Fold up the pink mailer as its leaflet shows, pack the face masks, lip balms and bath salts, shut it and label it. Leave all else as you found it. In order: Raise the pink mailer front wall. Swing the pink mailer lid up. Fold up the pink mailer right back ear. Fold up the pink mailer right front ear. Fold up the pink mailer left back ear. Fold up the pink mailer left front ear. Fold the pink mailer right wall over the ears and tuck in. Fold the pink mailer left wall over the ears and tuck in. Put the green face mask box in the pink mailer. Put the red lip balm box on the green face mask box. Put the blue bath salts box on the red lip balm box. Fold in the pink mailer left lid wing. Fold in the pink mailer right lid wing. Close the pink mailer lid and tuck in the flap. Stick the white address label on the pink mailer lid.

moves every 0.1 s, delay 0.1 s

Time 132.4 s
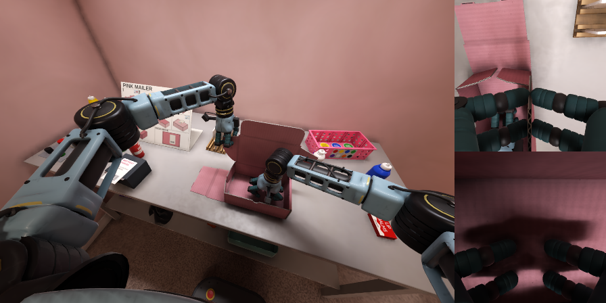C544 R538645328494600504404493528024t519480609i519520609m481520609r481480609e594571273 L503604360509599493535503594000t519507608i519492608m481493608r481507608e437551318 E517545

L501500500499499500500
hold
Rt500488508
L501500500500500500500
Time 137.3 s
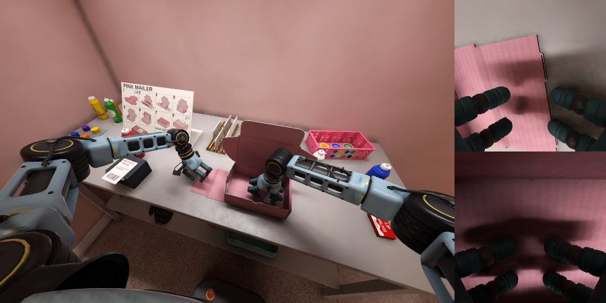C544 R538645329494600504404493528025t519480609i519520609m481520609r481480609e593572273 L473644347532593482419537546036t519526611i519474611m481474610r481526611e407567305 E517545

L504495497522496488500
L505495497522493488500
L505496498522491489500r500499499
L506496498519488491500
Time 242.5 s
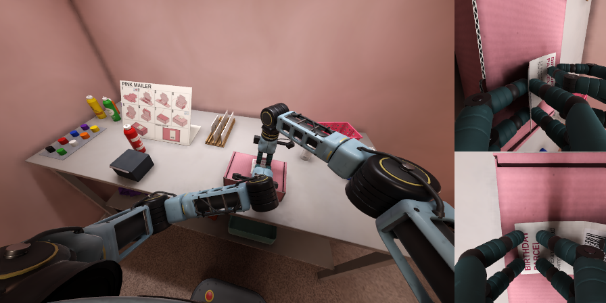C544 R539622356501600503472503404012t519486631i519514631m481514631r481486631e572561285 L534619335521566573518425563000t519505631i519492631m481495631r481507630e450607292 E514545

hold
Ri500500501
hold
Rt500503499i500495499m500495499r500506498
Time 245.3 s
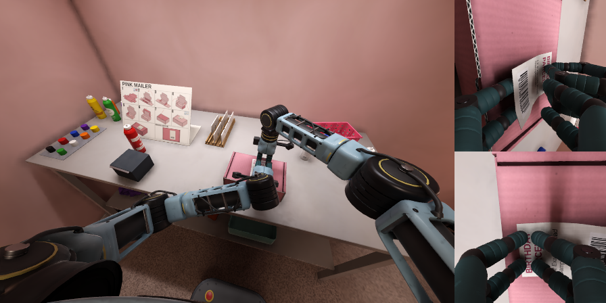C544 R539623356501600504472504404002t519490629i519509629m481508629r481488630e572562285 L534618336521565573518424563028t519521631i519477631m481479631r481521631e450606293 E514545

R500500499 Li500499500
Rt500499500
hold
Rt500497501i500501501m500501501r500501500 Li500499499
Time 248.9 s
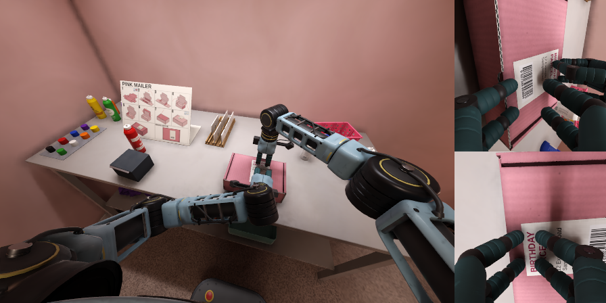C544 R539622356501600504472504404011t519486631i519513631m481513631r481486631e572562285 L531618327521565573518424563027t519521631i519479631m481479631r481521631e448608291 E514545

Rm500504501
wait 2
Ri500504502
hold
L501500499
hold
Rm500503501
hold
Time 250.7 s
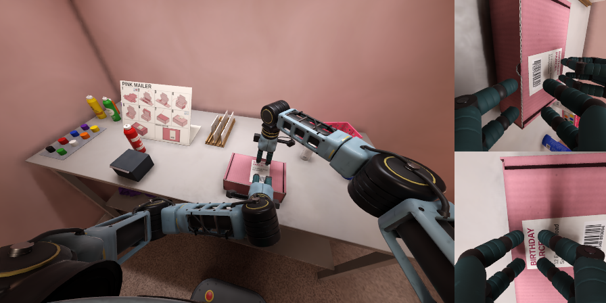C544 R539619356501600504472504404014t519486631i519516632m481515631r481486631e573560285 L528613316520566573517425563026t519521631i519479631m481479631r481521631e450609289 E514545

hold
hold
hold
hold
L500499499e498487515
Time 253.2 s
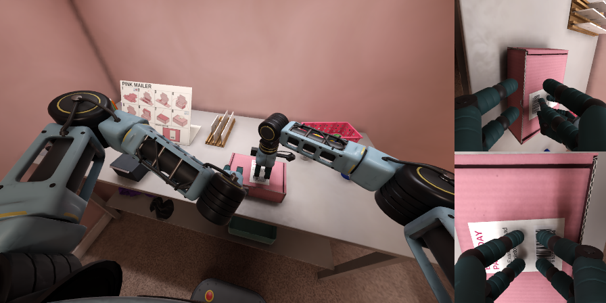C544 R535622340501600504474504403013t519486631i519514631m481514631r481486631e586563281 L503604317511578562515437576027t519521631i519479631m481479631r481521631e429545313 E514545

L453493519485498501500
R500508499m500502501 L469496513
Ri500502501
Ri500503501m500503501
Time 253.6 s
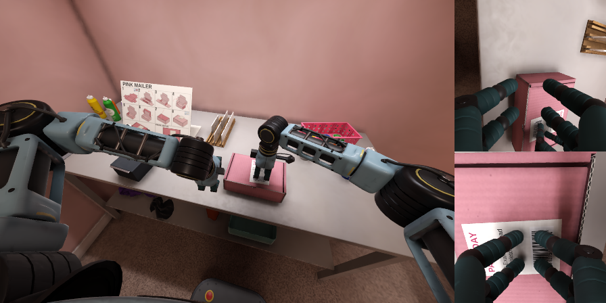C544 R535623340501600504474505404011t519485631i519512630m481512630r481485631e586563281 L488602324507587548514452586027t519521631i519479631m481479631r481521631e409546305 E514545

Rt500501500
Rt500501501m500504502
R500502499i500504502r500501501
R500493499e500493501
R500490499t500501501m500504502
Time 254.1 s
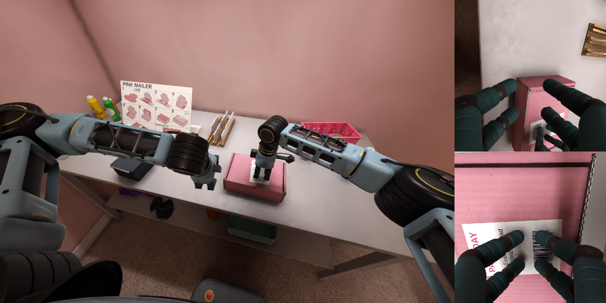C544 R535623340501600504474505403011t519486631i519513630m481513631r481486631e586563281 L487602324507588547514452587027t519521631i519479631m481479631r481521631e408546304 E514545

Rm500504501
R500492498t500500499i500499500m500500499
hold
Ri500498499m500498499
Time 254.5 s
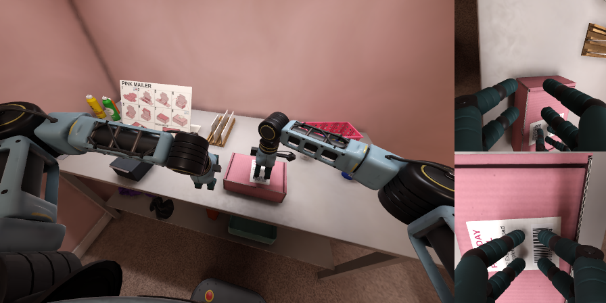C545 R535620339501600504474504403013t519487632i519516632m481516632r481486632e586561281 L487602324507588547514453587027t519521631i519479631m481479631r481521631e408546303 E514545

hold
Rr500500499
hold
R501497498t500493500i500507500m500507500r500492499
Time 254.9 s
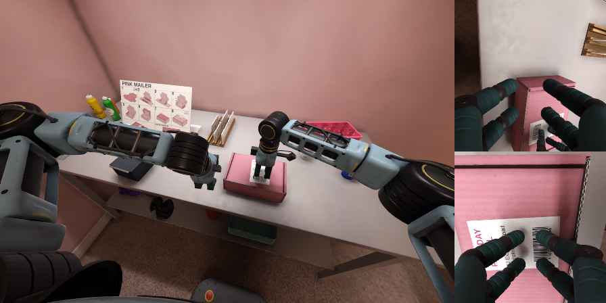C544 R535620339501600504474504403011t519486631i519514631m481515631r481487631e586560281 L487602324507588547514452587027t519521631i519479631m481479631r481521631e408546303 E514545

R503486498t500486500i500514500m500514500r500485500
R508476497
R520471494502501500500
R532472490503502500500
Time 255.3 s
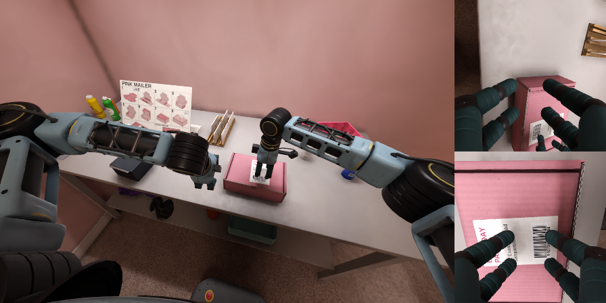C544 R536616339501600504474504403035t519474631i519525631m481526631r481474631e587559280 L487602324507588547514452587027t519521631i519479631m481479631r481521631e408546303 E514545

R542475487505503501500m500501500
R548479485506503501500
R550481484506504501500
R551482484506504501500e540493468
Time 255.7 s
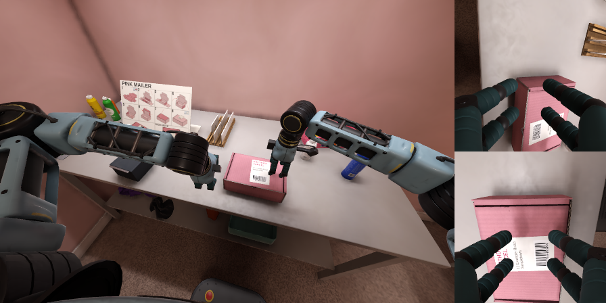C544 R548608336500600509472509405039t519472631i519528631m481528631r481472631e598556275 L487602324507588547514452587027t519521631i519479631m481479631r481521631e407546303 E514545

R551482485505504500500e537492466
R547484486505504500500
R534488489
hold
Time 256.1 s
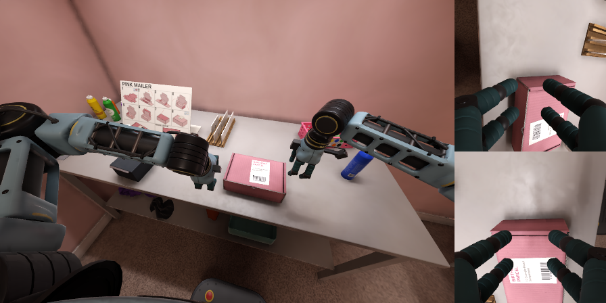C544 R563603332500599516467515407039t519472631i519528631m481528631r481472631e610555264 L487602324507588547514453587027t519521631i519479631m481479631r481521631e407546304 E514545

hold
R502499499500500500500
hold
hold
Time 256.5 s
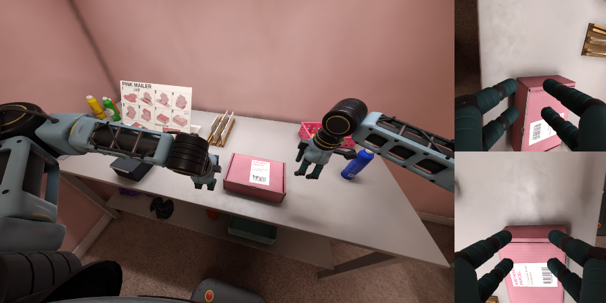C544 R566602331500599516467516407039t519472631i519528631m481528631r481472631e613554261 L487602324507588547514452587027t519521631i519479631m481479631r481521631e407546304 E514545

hold
hold
hold
hold
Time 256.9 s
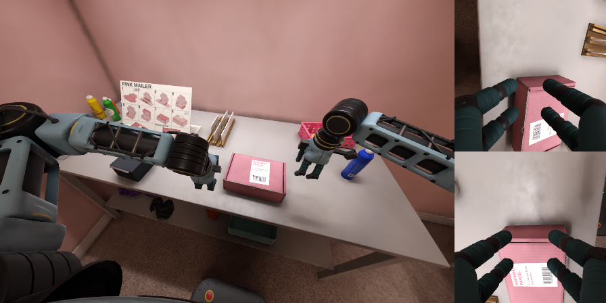C544 R566602331500599516467516407039t519472631i519528631m481528631r481472631e613554261 L487602324507588547514452587027t519521631i519479631m481479631r481521631e407546304 E514545

hold
hold
hold
hold
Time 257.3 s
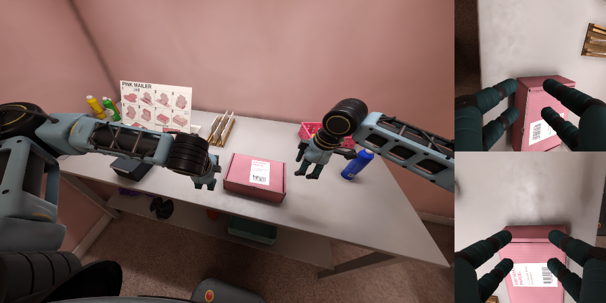C544 R566602331500599516467516407039t519472631i519528631m481528631r481472631e613554261 L487602324507588547514452587027t519521631i519479631m481479631r481521631e407546304 E514545

done
